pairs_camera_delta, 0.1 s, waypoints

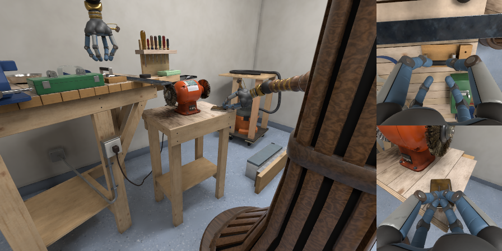R 253 -140 1188, -80 32 50, 59 37 72, 0, tips 0 -9 179, 10 0 179, 0 11 179, -10 1 180. L -459 -366 942, 1 92 38, 100 -4 5, 54, tips 0 36 179, 37 0 179, 0 -37 179, -37 0 179. Base. Camera 1123, -1 -92 -39

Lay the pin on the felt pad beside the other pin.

R: position x=+0 y=-3 z=-1 rotation rx=-0.1 ry=+0.0 rz=-0.1 grip=+4 thumb thumb_x=+0 thumb_y=-3 thumb_z=+0 index index_x=+3 index_y=+0 index_z=+0 middle middle_x=+0 middle_y=+3 middle_z=+0 ring ring_x=-3 ring_y=+0 ring_z=+0 | L: position x=+0 y=+0 z=+0 rotation rx=+0.0 ry=+0.5 rz=-0.2 grip=-1 thumb thumb_x=+0 thumb_y=+0 thumb_z=+0 index index_x=+0 index_y=+0 index_z=+0 middle middle_x=+0 middle_y=+0 middle_z=+0 ring ring_x=+0 ring_y=+0 ring_z=+0 | base forward=+0 left=+0 turn_left=+0.0
